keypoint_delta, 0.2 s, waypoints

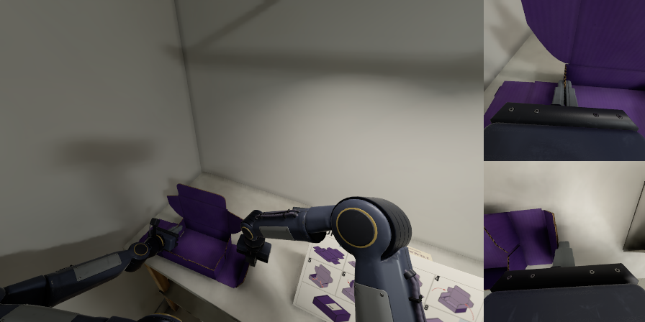R 43 697 343, 1 100 -1, 93 -1 -36, 0. L -279 705 494, 30 48 82, 94 0 -35, 2. Base. Camera 759, 0 57 82, 100 0 0

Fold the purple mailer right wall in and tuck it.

R516506494463495514471502511 L499509499500498502508499499 B500500500
